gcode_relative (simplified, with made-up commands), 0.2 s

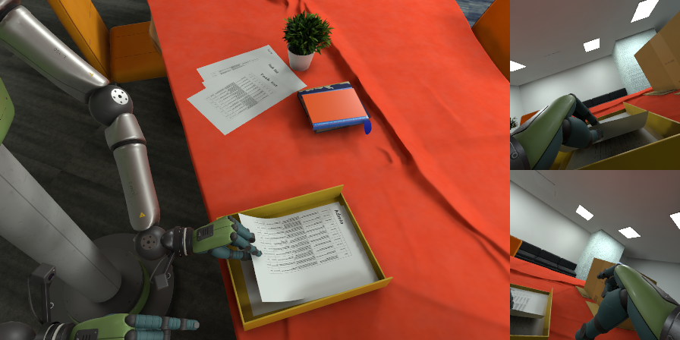R 496 -341 1001, 76 18 -63, 65 -11 75, 72, tips 15 -12 123, 15 105 124, 6 44 75, -10 41 66, -22 39 59. L 622 -157 840, 79 -13 -60, -61 -29 -74, 0, tips 15 -37 125, 16 -53 126, 6 -44 68, -10 -40 60, -21 -40 55. Camera 627 -459 1583, 0 58 -82, 100 0 0

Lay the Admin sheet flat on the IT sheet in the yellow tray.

T1 G91 G1 X0.0 Y0.0 Z0.0 A0.0 B0.0 C0.0 S71.7
T2 G91 G1 X0.0 Y0.0 Z0.0 A0.0 B0.0 C0.0 S10.5
T2 M100 (thumb) -0.2 1.2 -0.2
T2 M100 (index) -0.2 -4.4 0.2
T2 M100 (middle) 0.0 0.1 1.2
T2 M100 (ring) 0.3 0.1 -1.6
T2 M100 (little) 0.5 1.1 3.4
